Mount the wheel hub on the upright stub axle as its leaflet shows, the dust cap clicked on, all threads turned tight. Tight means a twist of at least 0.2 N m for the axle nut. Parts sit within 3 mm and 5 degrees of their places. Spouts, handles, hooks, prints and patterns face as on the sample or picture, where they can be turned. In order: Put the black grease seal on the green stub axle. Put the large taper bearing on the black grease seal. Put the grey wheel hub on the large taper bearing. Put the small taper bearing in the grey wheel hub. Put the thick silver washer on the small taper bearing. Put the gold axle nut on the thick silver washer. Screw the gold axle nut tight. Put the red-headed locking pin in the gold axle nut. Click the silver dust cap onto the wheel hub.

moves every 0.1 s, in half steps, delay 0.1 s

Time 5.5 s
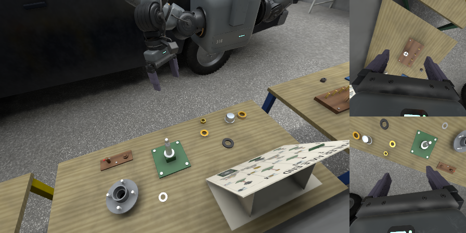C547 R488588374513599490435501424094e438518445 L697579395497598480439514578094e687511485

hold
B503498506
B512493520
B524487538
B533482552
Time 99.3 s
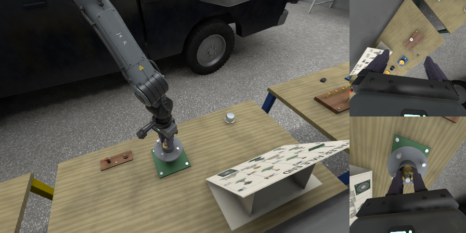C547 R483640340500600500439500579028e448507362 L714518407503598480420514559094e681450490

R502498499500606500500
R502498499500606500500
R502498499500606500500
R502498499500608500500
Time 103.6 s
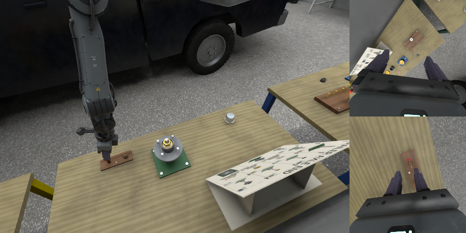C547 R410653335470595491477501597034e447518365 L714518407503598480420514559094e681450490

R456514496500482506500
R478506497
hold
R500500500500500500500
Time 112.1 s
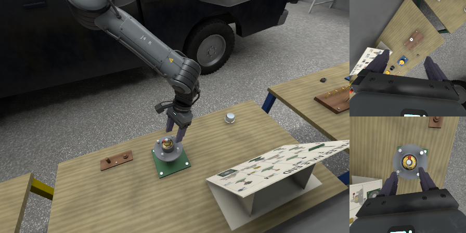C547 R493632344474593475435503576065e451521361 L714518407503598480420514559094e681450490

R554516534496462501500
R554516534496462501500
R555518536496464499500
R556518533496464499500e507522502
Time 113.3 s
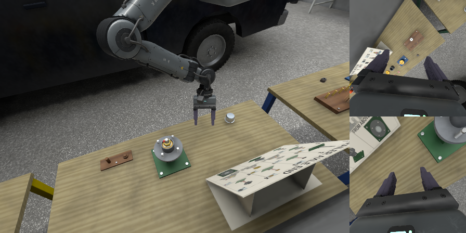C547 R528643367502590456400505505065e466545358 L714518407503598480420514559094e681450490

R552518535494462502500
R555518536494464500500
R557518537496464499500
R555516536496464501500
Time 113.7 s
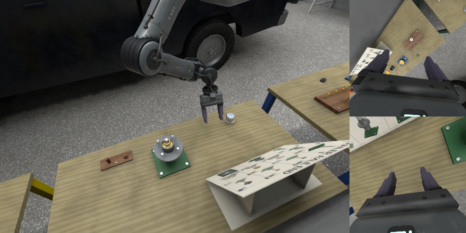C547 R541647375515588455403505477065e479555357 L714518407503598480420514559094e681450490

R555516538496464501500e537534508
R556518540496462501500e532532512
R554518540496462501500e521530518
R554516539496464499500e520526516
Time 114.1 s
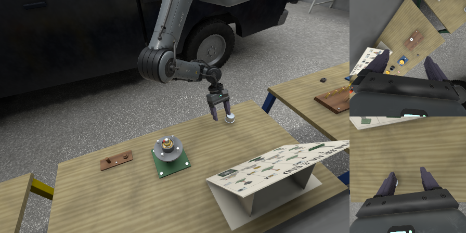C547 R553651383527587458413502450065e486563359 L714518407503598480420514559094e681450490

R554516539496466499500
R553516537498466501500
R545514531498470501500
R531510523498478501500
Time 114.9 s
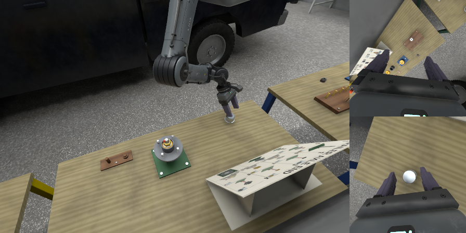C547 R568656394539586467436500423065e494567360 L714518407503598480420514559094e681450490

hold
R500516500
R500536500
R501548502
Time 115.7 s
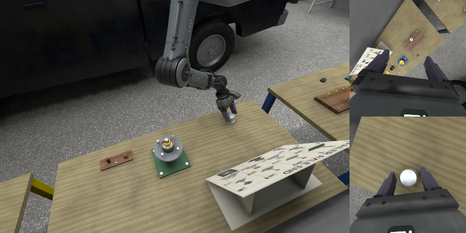C547 R568668394539586467436500423065e495571365 L714518407503598480420514559094e681450490

hold
R500500500
R502500499500500500466
hold
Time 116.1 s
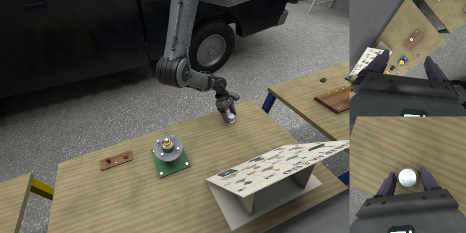C547 R568669394539586467436500423065e495571365 L714518407503598480420514559094e681450490

hold
hold
hold
hold
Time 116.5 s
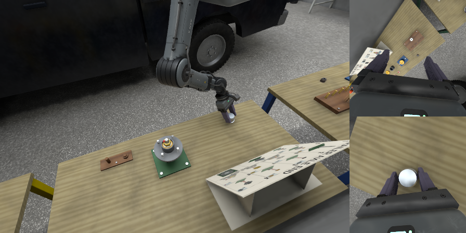C547 R568669394539586467436500423045e495571365 L714518407503598480420514559094e681450490

hold
hold
R497478499500508500500
R492454494500516500500
R474440481500524500500
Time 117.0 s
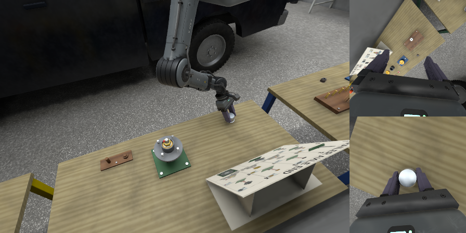C547 R568666394538586466433500426045e494570364 L714518407503598480420514559094e681450490

R452434466499532498500
R432440456500534500500
R420450447498534501500
R417456444498534501500e433468502
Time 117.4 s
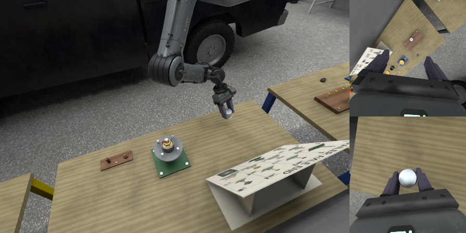C547 R556652386529586458418501443045e486564361 L714518407503598480420514559094e681450490

R415456445500534500500e416462514
R415456443500534500500e422450506
R416456442498534501500e437442494
R418454442498534501500e442434491
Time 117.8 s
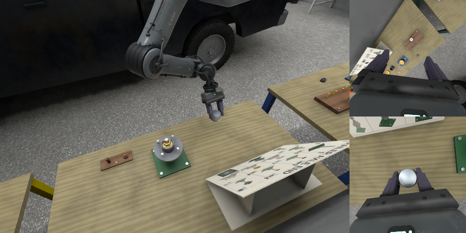C547 R537642374517586452406500466045e469553362 L714518407502598480420514559094e681450491

R417454444500532500500e442420491
R415454443500532500500e440406493
R415454445500534500500e440394498
R418456446500534500500
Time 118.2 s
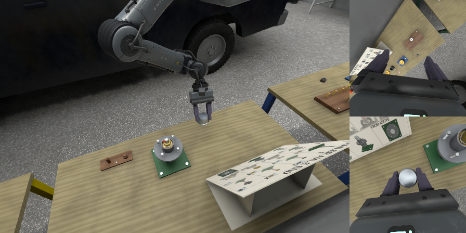C547 R519632361505586449400500491045e456533360 L714518407502598480420514559094e681450490

R419460443500532500500
R418468446500532500500
R417476449500532500500
R417488449502532499500
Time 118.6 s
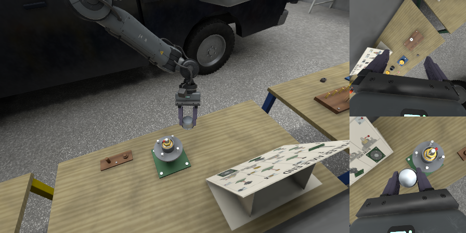C547 R501624349492586449401500516045e446509365 L714518407502598480420514559094e681450490

R414500447502534499500
R428506457502528499500
R450510471501520502500
R474508486501512502500
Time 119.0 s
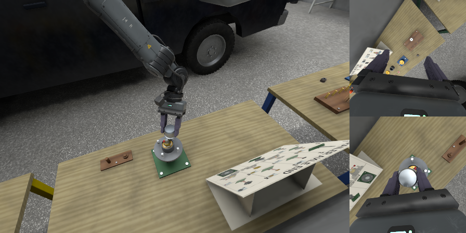C547 R484624339481586452407500537045e444502367 L714518407503598480420514559094e681450490

R492504496
R498500501
hold
R500500500
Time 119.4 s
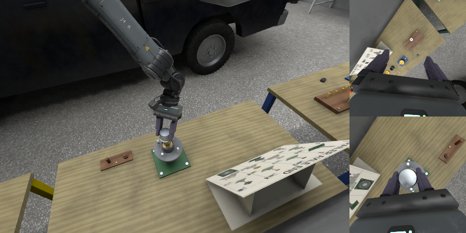C547 R482625337479586453409500540045e445502367 L714518407503598480420514559094e681450490

R500512500
R502528499
R502536499
R500538500
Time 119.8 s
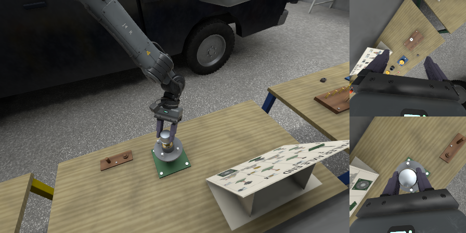C547 R482630337479586453408500540045e446506365 L714518407503598480420514559094e681450490

R500530500
R501522502
R500516500
R500514500
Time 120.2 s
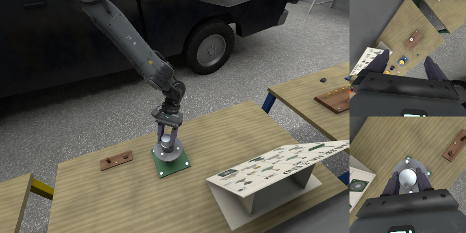C547 R482636337479586453408500540045e448511363 L714518407503598480420514559094e681450490

R500514500
R500516500
R500522500502500499500
R500526500
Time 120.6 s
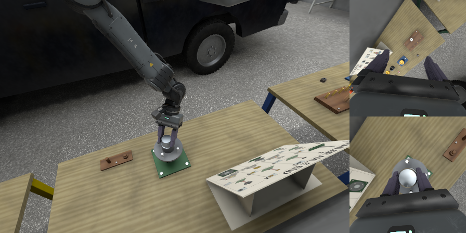C547 R482637337479586453408500540045e448512363 L714518407502598480420514559094e681450490

R500526500
hold
hold
R501518502
R501510502
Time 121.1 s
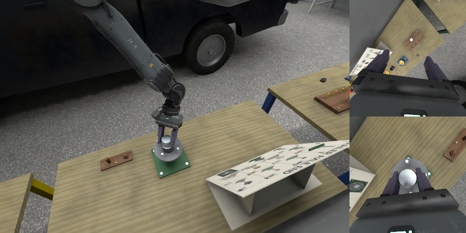C547 R482637337479586453408500540045e448512363 L714518407502598480420514559094e681450490

R501504502
R501498502502500499500
R501496502
hold
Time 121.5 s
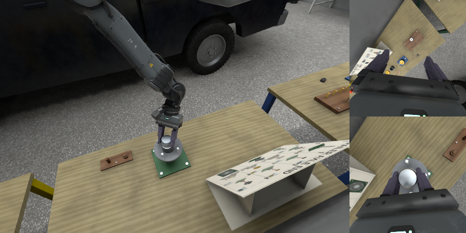C547 R482637337479586453408500540045e448512363 L714518407503598480420514559094e681450490

hold
R500500500500500500500
hold
hold
hold
R500500500500500500524
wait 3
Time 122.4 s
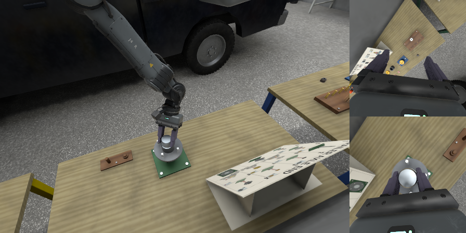C547 R482637337479586453408500540050e448512363 L714518407503598480420514559094e681450490

hold
hold
R501492502
R502470506
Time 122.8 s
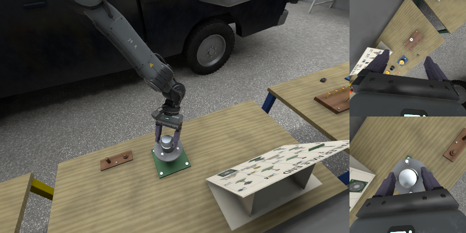C547 R482637337479586453408500540069e448511363 L714518407503598480420514559094e681450490

R504446511
R511424526
R518416540
R522420552
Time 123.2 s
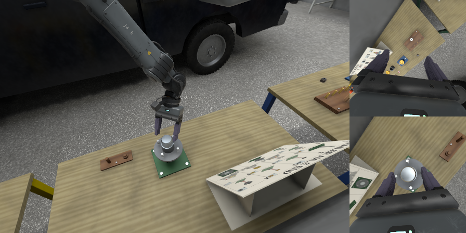C547 R484623342479586453408500540069e444500368 L714518407503598480420514559094e681450490

R521434550
R516460533
R507482514
R501488508e489498518
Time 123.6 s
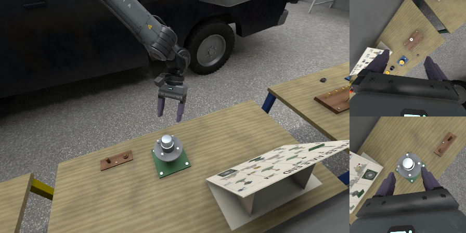C547 R488612350479586453408500540069e443494371 L714518407503598480420514559094e681450490

R498488507e477508538
R503490509e475514549
R507496508e482518534
hold
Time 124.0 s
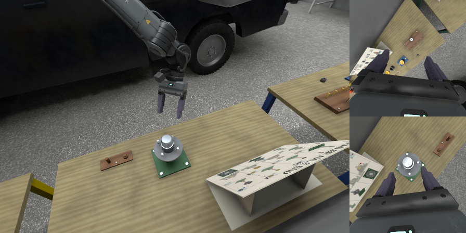C547 R488609352479586453409500540069e438496379 L714518407503598480420514559094e681450490

R502500499
hold
hold
hold
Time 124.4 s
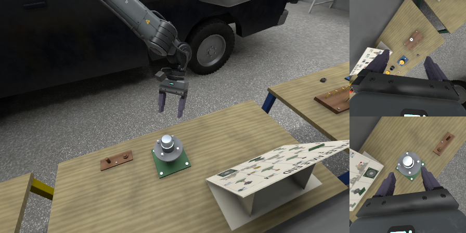C547 R489609352479586453408500540069e438497379 L714518407503598480420514559094e681450490

hold
hold
hold
hold
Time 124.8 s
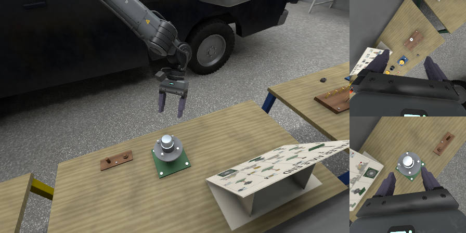C547 R489609352479586453408500540069e438497379 L714518407503598480420514559094e681450490

hold
hold
hold
hold
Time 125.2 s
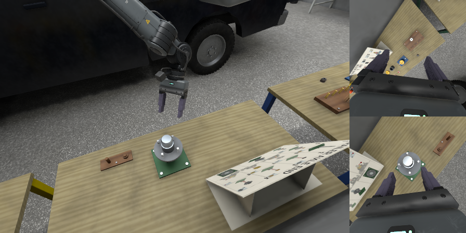C547 R489609352479586453408500540069e438497379 L714518407503598480420514559094e681450490

done
